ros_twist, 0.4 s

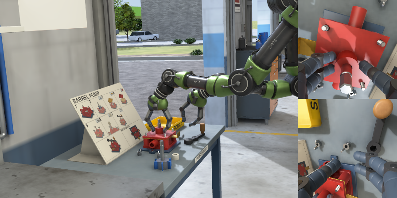R 510 -204 91, 39 -11 -91, -88 25 -41, 21, tips 0 -20 145, 12 18 147, -12 18 147. L 633 -103 85, 0 0 -100, 99 -10 0, 36, tips 0 27 145, 12 -26 146, -12 -26 146. Camera 406 1560 546, 16 -97 -19, -99 -15 -6

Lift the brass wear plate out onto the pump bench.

right_twist: {linear: {x: 0.000, y: 0.000, z: 0.000}, angular: {x: 0.00, y: 0.00, z: 0.00}}
right_gripper: {position: 0.018}
right_thumb: {thumb_x: 0.000, thumb_y: 0.004, thumb_z: 0.000}
right_index: {index_x: 0.000, index_y: -0.007, index_z: 0.000}
right_middle: {middle_x: 0.000, middle_y: -0.006, middle_z: 0.000}
left_twist: {linear: {x: 0.000, y: 0.000, z: 0.000}, angular: {x: 0.00, y: 0.00, z: 0.00}}
left_gripper: {position: 0.014}
left_thumb: {thumb_x: 0.000, thumb_y: -0.014, thumb_z: -0.002}
left_index: {index_x: 0.000, index_y: 0.016, index_z: 0.000}
left_middle: {middle_x: 0.000, middle_y: 0.016, middle_z: 0.000}
